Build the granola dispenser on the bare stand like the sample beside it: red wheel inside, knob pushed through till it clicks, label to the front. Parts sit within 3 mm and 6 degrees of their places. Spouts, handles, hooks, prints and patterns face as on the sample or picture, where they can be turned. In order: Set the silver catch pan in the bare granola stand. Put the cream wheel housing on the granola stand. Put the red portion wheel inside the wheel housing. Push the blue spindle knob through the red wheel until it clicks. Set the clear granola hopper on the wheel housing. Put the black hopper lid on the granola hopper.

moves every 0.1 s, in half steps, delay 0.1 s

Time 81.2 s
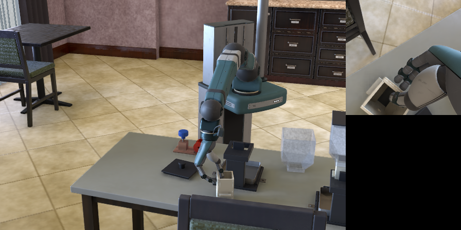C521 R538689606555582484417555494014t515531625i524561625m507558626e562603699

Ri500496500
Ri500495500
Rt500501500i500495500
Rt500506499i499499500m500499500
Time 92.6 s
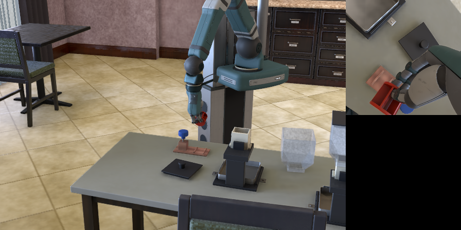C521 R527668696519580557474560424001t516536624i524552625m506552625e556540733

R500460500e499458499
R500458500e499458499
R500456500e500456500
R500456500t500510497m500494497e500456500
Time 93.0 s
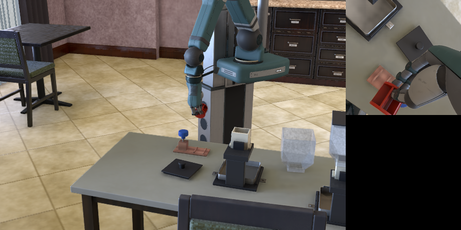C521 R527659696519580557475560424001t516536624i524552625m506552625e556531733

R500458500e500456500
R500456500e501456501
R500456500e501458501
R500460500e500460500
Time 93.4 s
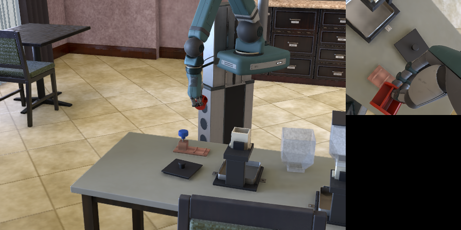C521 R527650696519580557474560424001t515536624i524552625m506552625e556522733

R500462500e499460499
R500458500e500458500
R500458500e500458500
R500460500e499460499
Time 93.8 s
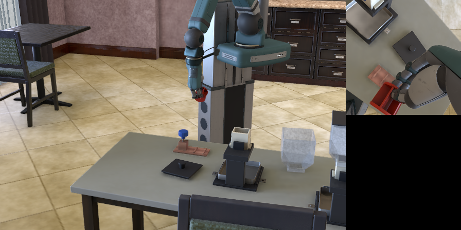C521 R527641696519580557474560424001t515536624i524552625m506552625e556513733

R500466500e496462496
R500476500e495468494
R500486500e497482497
hold
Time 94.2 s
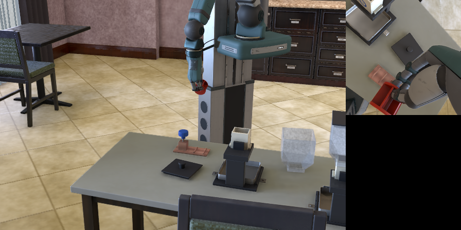C521 R527634696519580557474560424001t515536624i524552625m506552625e555505732

hold
R507500490499498501500
R518502475496498504500
R533508456490498507500
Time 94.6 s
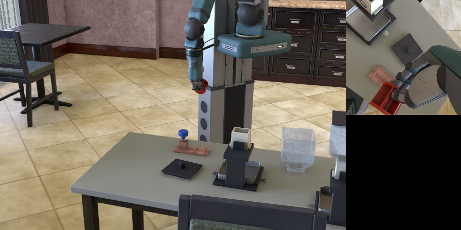C521 R528633695519580557475560424001t515536624i524552625m506552625e556505731

R547514438487496509500
R560518421481494509500
R569520407478494509500
R574522400474496507500
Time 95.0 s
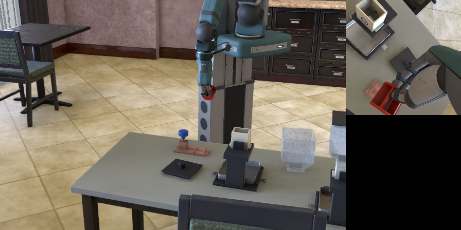C521 R537636682512586549474551418001t515536624i524552625m506552625e561505727

R574524397473500506500
R571522397473502503500
R567520395473502500500
R559518405475504499500
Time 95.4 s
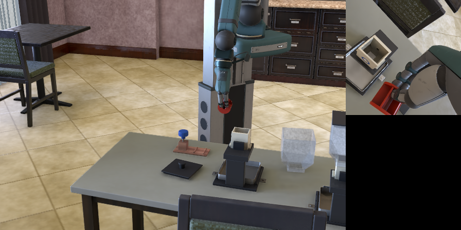C521 R551642661508594533473534410001t515536624i524552625m506552625e568510718

R549518423479504498500
R533516448485504498500
R520516468490504498500
R511510485494502500500
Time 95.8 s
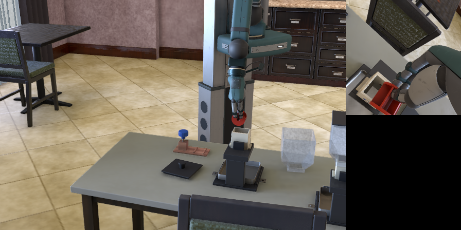C521 R561646644509598519471521407001t515536624i524552625m506552625e573515710

hold
Rt499511496m499493496
R500498500
hold
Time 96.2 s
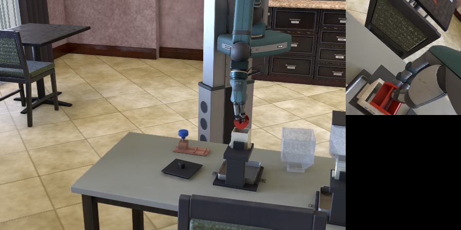C521 R562647642510598517471519406001t515536624i524552625m506552625e573517709

R500498500500500500500
hold
R500498500
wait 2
Ri499496499m500494497
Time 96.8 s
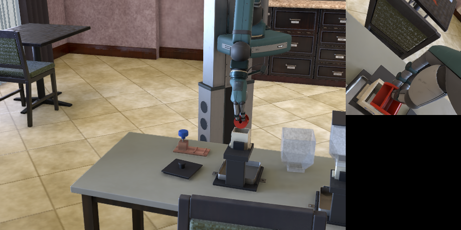C521 R562647642510598517471519406001t515536624i524552625m506552625e573517709

hold
R500500500
R499504499497502500500
R500506497494502500500
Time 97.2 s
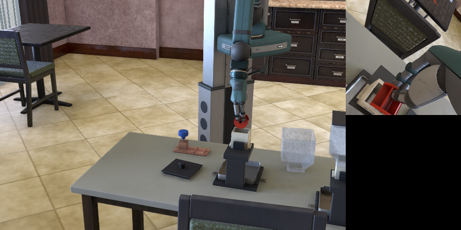C521 R562647642510598516470519406001t515536624i524552626m507552625e573517709

R500506497493504501500
R500508500494502500500
R500510500
R501510501
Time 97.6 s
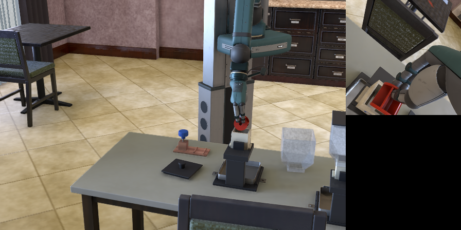C521 R562649641510599512469515406001t515536624i524552626m507552625e573517709

R503508506
R503506506504500499500
R500508500509500498500
R497514494513500496500
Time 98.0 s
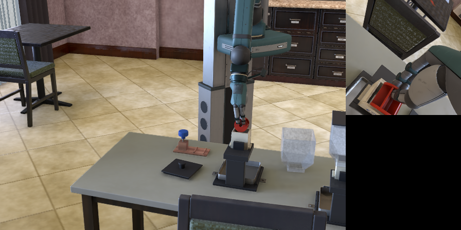C521 R563650642511598514469517406001t515536624i524552626m507552625e573518708

R495518488520500495500
R496520487519500497500
R498520491511500498500
R499518496506500497500
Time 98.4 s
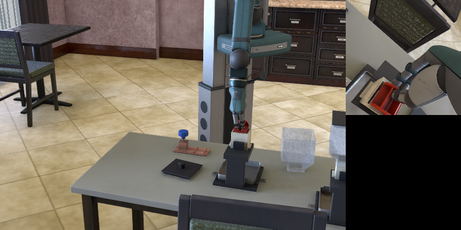C521 R562654640513596526469529409001t515536624i524552626m507552625e572523704

R499516496504500499500
R499514493
R496506487
R496502490
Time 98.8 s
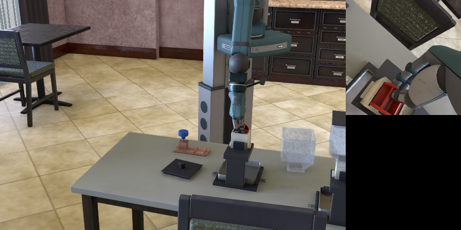C521 R562657639514595528470531410001t515536624i524552626m507552625e571527702

R497498494500500500500
R497498494
hold
Rt500512496
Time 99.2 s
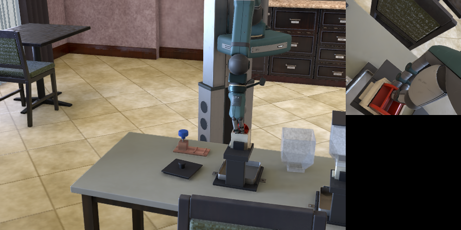C521 R562658638514595529470532410001t515535624i523551625m507550624e571528701

R498500491t500506499i500499500m499498499
R496500484499496501500t501500500i500501500m500501500
R496502484497496503500t500499499i500503500m500503500
R498502491490498504500t500499499i500506500m501506501
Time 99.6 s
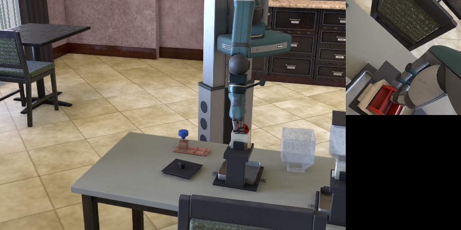C521 R561658637513595529471532410006t514530625i523550625m506550624e571528701

R499504499483500505500t500499499i500510500m501511501
R500508503477500505500t501501499i500510500m500510501
R500514503476502506500
R498518504476502506500
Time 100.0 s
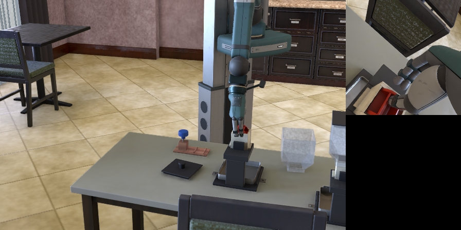C521 R561659637510598517470519406021t514525625i523561625m507561625e571528701

R498520504477502505500t501504498
R500518503481500503500
R500516503489500502500t501505499
R500512500493500501500t501506499
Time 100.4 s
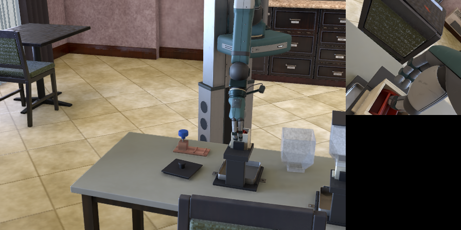C521 R561663637507600502469504405023t515524624i523563625m507562625e571529700

R500506500
R500502500t500507499
hold
Rt500507499
Rt500507499
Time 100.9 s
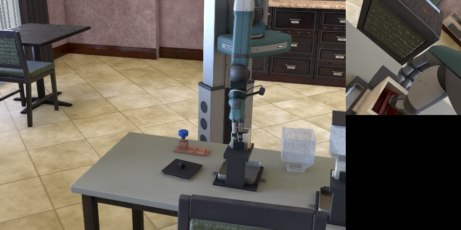C521 R561665637507600500469502405022t515526624i523563625m507562625e571531700

R500500500t500491500i500515500m500515500
R500498503t500479500i500522500m500518500
Rt500476499i500520500m500518500
R500496500t500486500m500512500
R500486497t500499500m500506500
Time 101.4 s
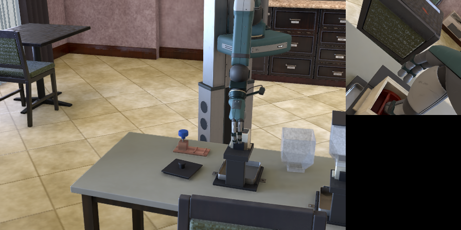C521 R561664637507600500469502405056t515509624i523582625m507579625e571530700

R500468497
R491454514500502500500
R477446537499506501500
R459458565499510501500
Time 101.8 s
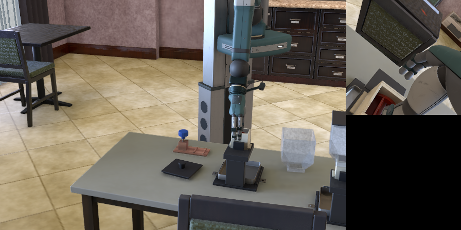C521 R560658638507600500468502405063t515508624i523585625m507585625e571526703

R442484588498514504500
R432508600498516504500
R429522603500520503500
R428532602500522503500
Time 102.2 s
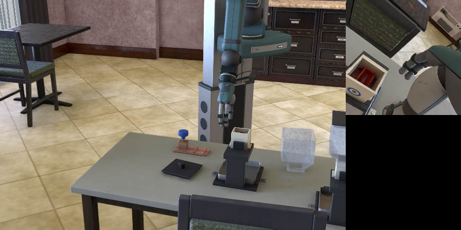C521 R549654655504600497459499409062t515508624i523585625m507585625e565518710

R425538599501522504500
R425542599501524504500
R426546597503526503500
R426548597503526503500
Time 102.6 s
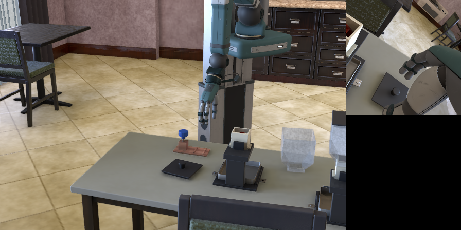C521 R534661675502600496445498417062t515508624i523585625m507585625e552522713

R429550597503528503500
R431552596503528500500
R434552593503528500500
R444546578503524500500
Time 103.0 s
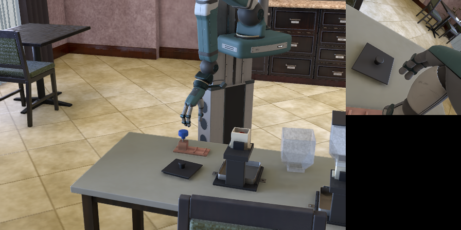C521 R520672695501600498429499429062t515508624i523585625m507585625e536532718

R461538555503516500500
R477526532501510501500
R489510515
hold
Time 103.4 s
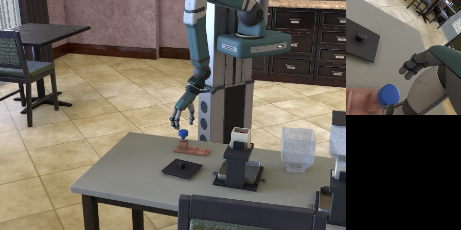C521 R512680707501600499421500439062t515508624i523585625m507585625e526540723

hold
hold
R499512499501500499500t500506500i500495500m500495500
R499526499
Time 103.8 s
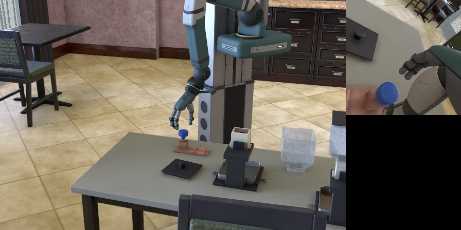C521 R511680708500600499420499440062t515508624i523585625m507585625e525540724

R500532497i500495500m500495500
R500532497t500504500i500495500m500495500
R500526500t500504500i500495500m500495500
R500518500t500504500i500495500m500495500
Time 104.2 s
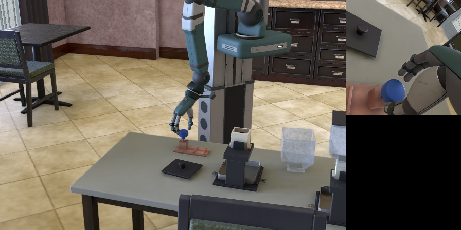C521 R511686707501600499420500440051t515514624i523579625m507579625e523546722

R500508500t500504500i500495500m500495500
Rt500504500i500495500m500495500
Rt500504500i500495500m500495500
R500500500t500504500i500495500m500495500
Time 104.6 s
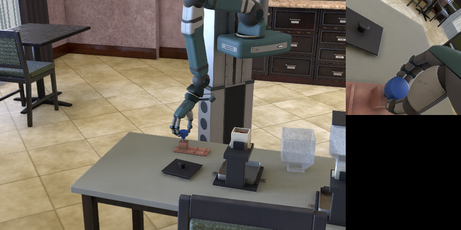C521 R511689707501600499420500440039t516518624i523573625m507573625e523548722

Rt499500500i501500500m500498500
Rt500511498i500496499m500496498
Rt501522495i499491498m499491497
Rt503530491i498486496m499487495
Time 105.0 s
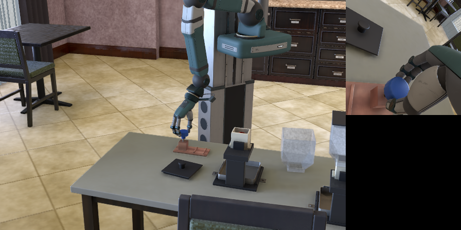C521 R511689707501600499420500440036t515519625i524571625m507570625e523548722

Rt503528492
Rt503528492i498484496m500485495
R500498500
R500486500i498485496
